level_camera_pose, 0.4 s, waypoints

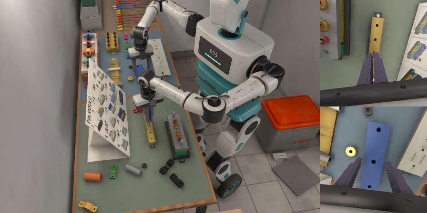R -103 1056 1266, 0 100 0, 93 0 36, 66. L -52 1037 891, 0 100 0, -91 0 -41, 5. Base. Camera 1110, 0 73 69, 100 0 0
R474764567500600500593500536066 L487759473500600500409500459005 B500500500

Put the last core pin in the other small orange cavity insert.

L489749471500600500409500459000
